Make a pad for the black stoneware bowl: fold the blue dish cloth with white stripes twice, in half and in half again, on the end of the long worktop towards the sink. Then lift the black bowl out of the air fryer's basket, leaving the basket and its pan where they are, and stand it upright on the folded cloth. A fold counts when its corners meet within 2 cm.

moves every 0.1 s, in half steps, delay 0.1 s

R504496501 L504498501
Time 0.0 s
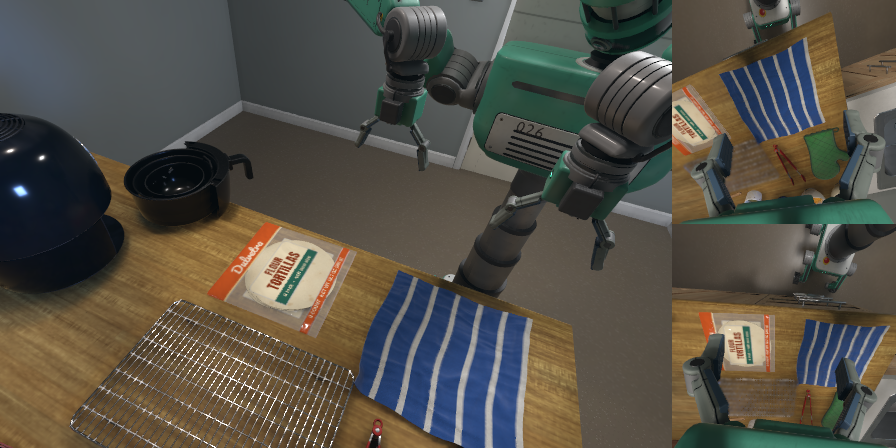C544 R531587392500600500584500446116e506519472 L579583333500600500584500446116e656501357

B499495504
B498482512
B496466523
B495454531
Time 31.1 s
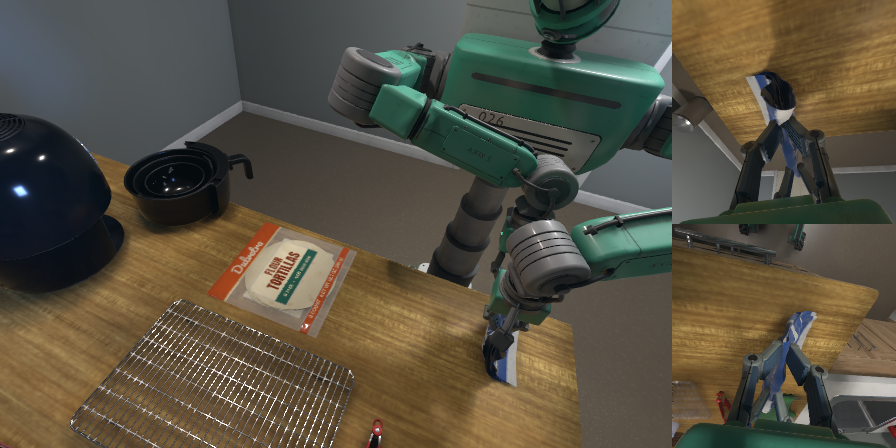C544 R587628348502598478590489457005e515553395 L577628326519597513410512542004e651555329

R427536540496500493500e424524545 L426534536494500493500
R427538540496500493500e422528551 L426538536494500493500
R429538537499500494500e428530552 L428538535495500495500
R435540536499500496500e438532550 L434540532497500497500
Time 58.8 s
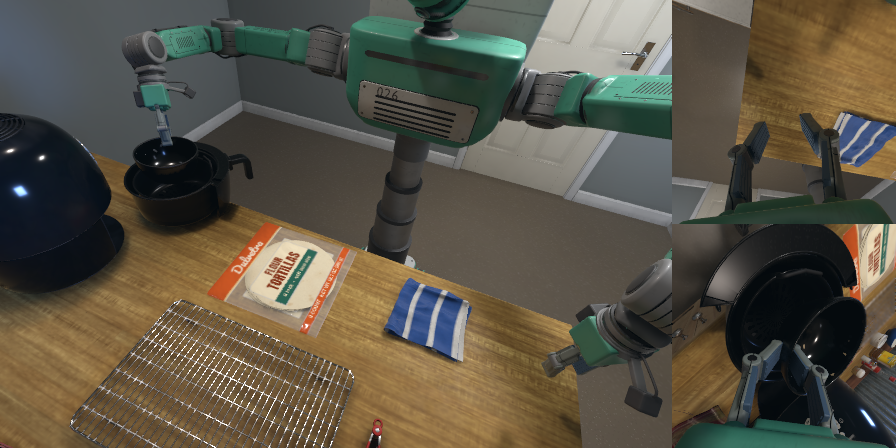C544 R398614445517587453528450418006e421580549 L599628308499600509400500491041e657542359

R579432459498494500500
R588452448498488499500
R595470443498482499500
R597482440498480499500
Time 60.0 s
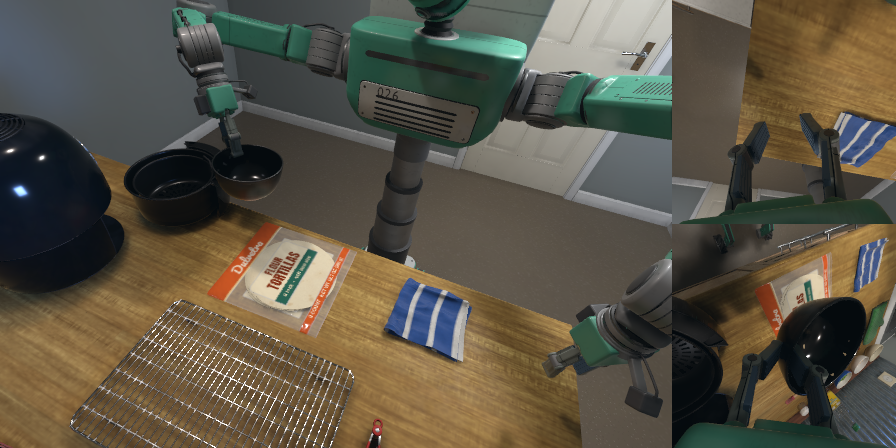C544 R452602411528587459549451428006e409562513 L599628307499600509400500491041e657541359

R597512442498486499500e506472394
R595514443498488499500e513478390
R595516443498488499500e519482389
R593516443498486499500e527488387
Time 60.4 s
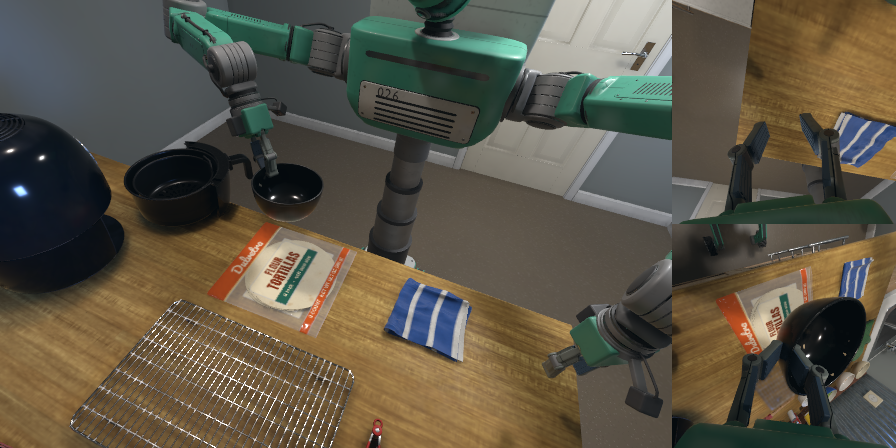C544 R473605399532587463556451433006e410556491 L600628307499600509400500491041e657542359

R593516441498486499500e535488387
R593518441496486499500e542496389
R593520441496486499500e547502392
R591522442498486499500e553508395
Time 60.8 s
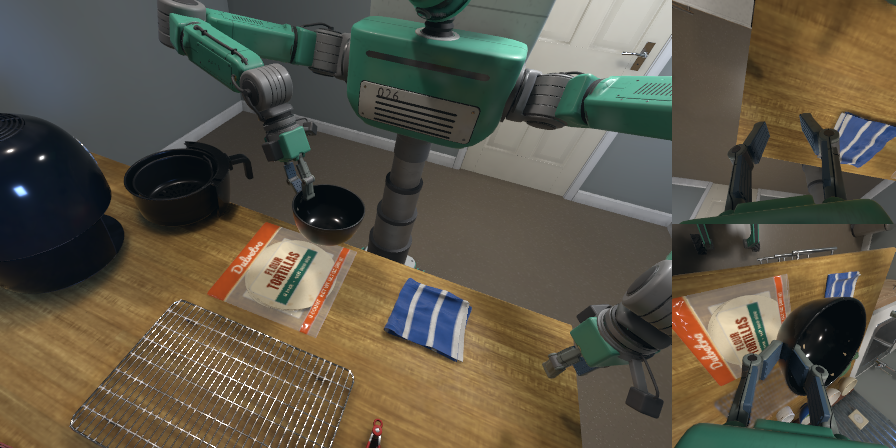C544 R493610386535587466563451439006e417553467 L600628307499600509400500491041e657541359

R589522442497486497500e559514400
R589524442497484497500e560518408
R587526440498484499500e565526411
R587528440496482499500e572532413
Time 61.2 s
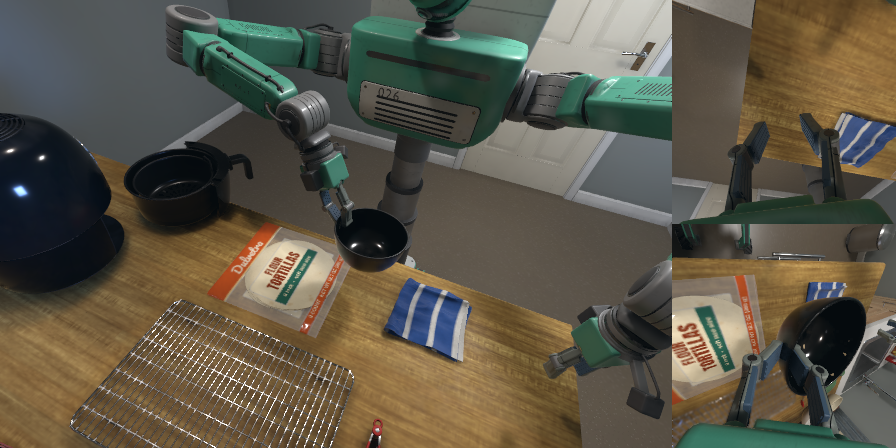C544 R512616374539587470569451447006e429554446 L600628307499600509400500491041e657541359

R583530441496482499500e572540421
R577532443497480497500e572546430
R566536449497480497500e566550441
R557536456497482497500e564546450
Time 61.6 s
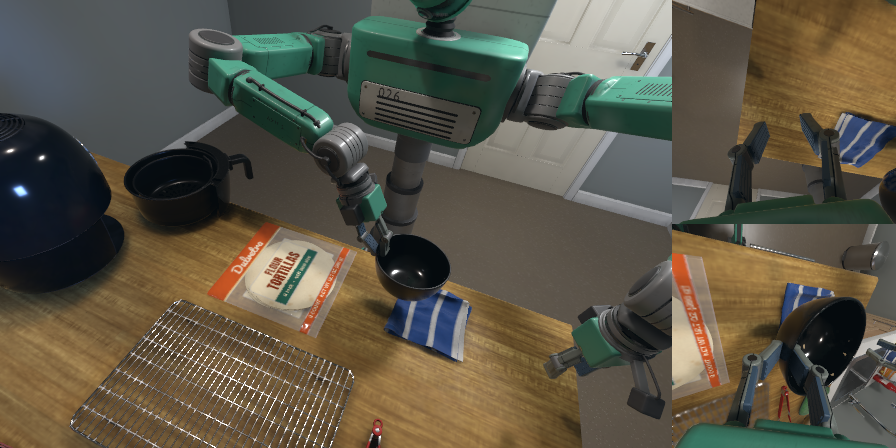C544 R530623361542587476576452457006e444561430 L600628307499600509400500491041e657541359

R547536466496490499500e556540460
R537538475e545536471
R523536484e530536481
R511534493e520534487
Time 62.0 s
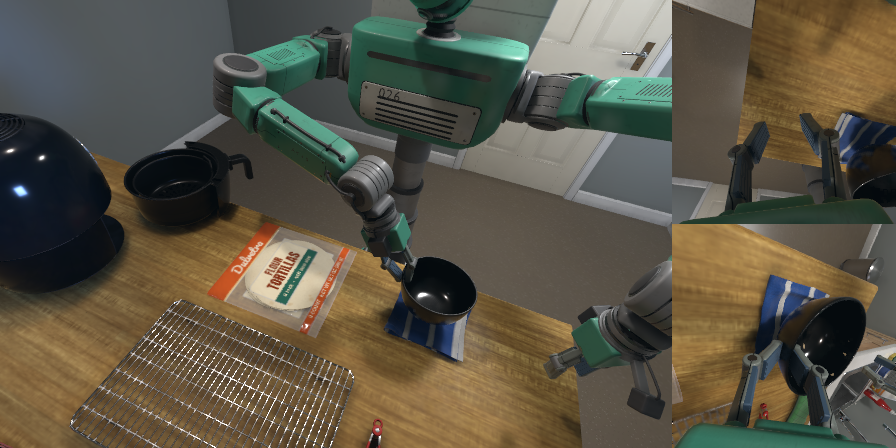C544 R542632353544587479579451463006e456568422 L600628307499600509400500491041e657541359

R502526500e511522493
R499516502e505518497
R499506504500500498500e505514497
hold
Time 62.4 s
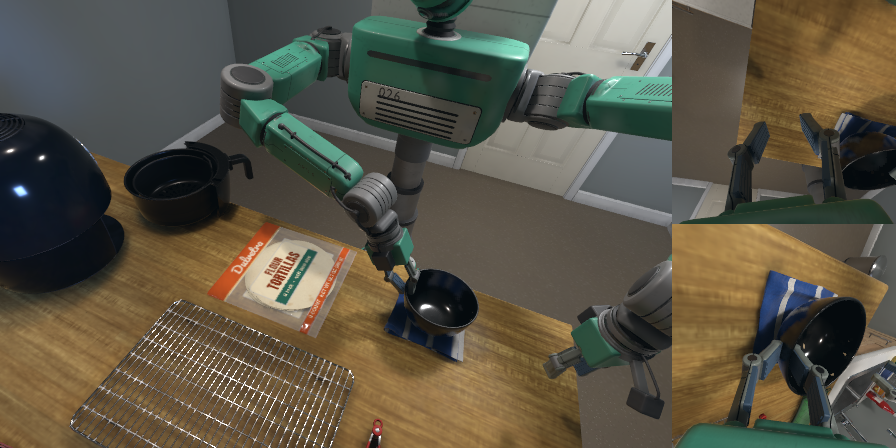C544 R543639352544587479579451464006e458572420 L600628307499600509400500491040e657541359

hold
hold
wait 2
R497496505
R495496505
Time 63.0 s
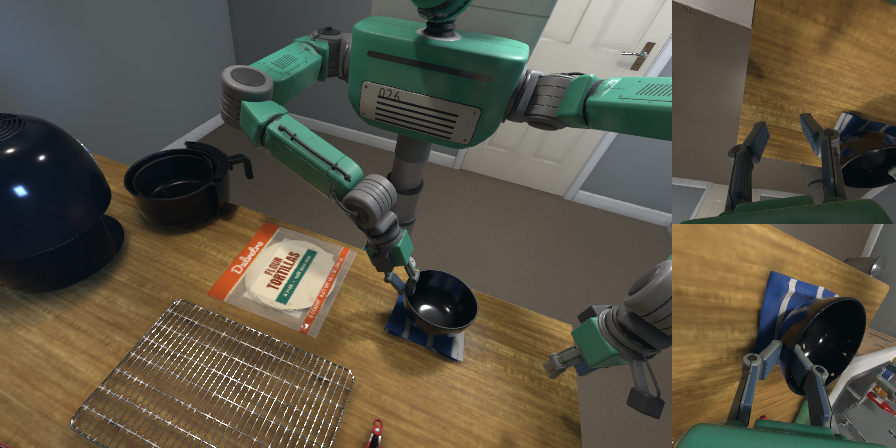C544 R544639352544587479579451463006e458572420 L600628307499600509400500491041e657541359

hold
R497494505
hold
hold
R499498502501500498526
